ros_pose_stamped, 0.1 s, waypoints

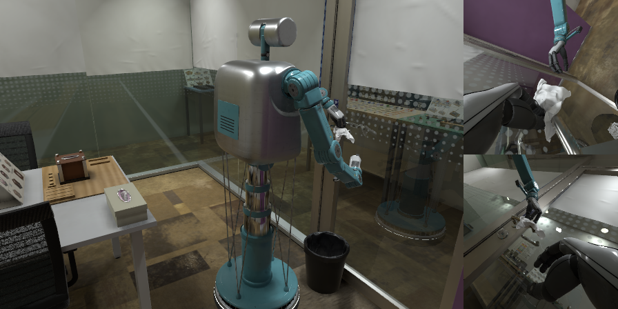R 527 -143 861, 72 48 -50, 42 27 87, 30, tips 15 24 124, 24 69 126, 7 70 125. L 614 53 1009, 42 -1 -91, 3 100 0, 0, tips 13 -42 126, 21 -49 125, 3 -49 127. Base. Camera -865 -1213 1517, 48 81 -34, 86 -52 -2
right_pose: {position: {x: 0.5268, y: -0.1434, z: 0.8613}, orientation: {x: 0.411, y: 0.762, z: 0.441, w: 0.236}}
right_gripper: {position: 0.0301}
right_thumb: {thumb_x: 0.0150, thumb_y: 0.0245, thumb_z: 0.1245}
right_index: {index_x: 0.0241, index_y: 0.0694, index_z: 0.1257}
right_middle: {middle_x: 0.0068, middle_y: 0.0697, middle_z: 0.1251}
left_pose: {position: {x: 0.6143, y: 0.0529, z: 1.0087}, orientation: {x: 0.013, y: 0.976, z: -0.002, w: 0.217}}
left_gripper: {position: 0.0000}
left_thumb: {thumb_x: 0.0127, thumb_y: -0.0421, thumb_z: 0.1256}
left_index: {index_x: 0.0211, index_y: -0.0492, index_z: 0.1253}
left_middle: {middle_x: 0.0026, middle_y: -0.0488, middle_z: 0.1265}
base: {forward: 0.0000, left: 0.0000, turn_left: 0.000}

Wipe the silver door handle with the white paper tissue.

right_pose: {position: {x: 0.5261, y: -0.1436, z: 0.8615}, orientation: {x: 0.412, y: 0.764, z: 0.438, w: 0.234}}
right_gripper: {position: 0.0303}
right_thumb: {thumb_x: 0.0151, thumb_y: 0.0243, thumb_z: 0.1245}
left_pose: {position: {x: 0.6138, y: 0.0917, z: 1.0067}, orientation: {x: 0.018, y: 0.976, z: 0.000, w: 0.217}}
left_thumb: {thumb_x: 0.0161, thumb_y: -0.0610, thumb_z: 0.1195}
left_index: {index_x: 0.0199, index_y: -0.0393, index_z: 0.1215}
left_middle: {middle_x: 0.0050, middle_y: -0.0416, middle_z: 0.1234}
base: {forward: 0.0004, left: -0.0003, turn_left: 0.000}
